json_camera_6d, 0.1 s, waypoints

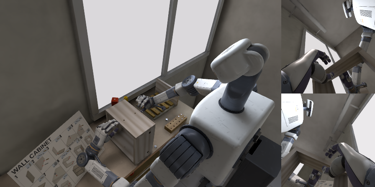R -2 91 1119, -49 52 -70, 4 -78 -62, 37, tips 15 21 124, 24 73 126, 6 73 125, -10 39 64, -21 39 57. L -129 174 1009, 66 -44 61, -5 78 62, 36, tips 15 -22 124, 24 -73 125, 6 -73 125, -10 -41 63, -22 -40 57. Base. Camera 1031, 4 -77 -64
{"right": {"position": [-0.002, 0.091, 1.119], "rotation": [0.870, 0.336, -0.361, 0.044, -0.782, -0.621], "gripper": 0.037, "thumb": [0.015, 0.021, 0.124], "index": [0.024, 0.073, 0.126], "middle": [0.006, 0.073, 0.125], "ring": [-0.010, 0.039, 0.064], "little": [-0.021, 0.039, 0.057]}, "left": {"position": [-0.129, 0.174, 1.009], "rotation": [0.747, 0.440, -0.498, -0.048, 0.784, 0.619], "gripper": 0.036, "thumb": [0.015, -0.022, 0.124], "index": [0.024, -0.073, 0.125], "middle": [0.006, -0.073, 0.125], "ring": [-0.010, -0.041, 0.063], "little": [-0.022, -0.040, 0.057]}, "base": [0.000, 0.000, 0.000]}

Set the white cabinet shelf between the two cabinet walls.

{"right": {"position": [0.001, 0.088, 1.124], "rotation": [0.872, 0.329, -0.361, 0.040, -0.784, -0.619], "gripper": 0.036, "thumb": [0.015, 0.021, 0.124], "index": [0.024, 0.073, 0.126], "middle": [0.006, 0.073, 0.125], "ring": [-0.010, 0.040, 0.066], "little": [-0.021, 0.039, 0.059]}, "left": {"position": [-0.133, 0.177, 1.006], "rotation": [0.746, 0.441, -0.499, -0.048, 0.784, 0.619], "gripper": 0.037, "thumb": [0.015, -0.021, 0.124], "index": [0.024, -0.072, 0.125], "middle": [0.006, -0.073, 0.125], "ring": [-0.010, -0.041, 0.065], "little": [-0.021, -0.040, 0.059]}, "base": [0.000, -0.001, 0.000]}
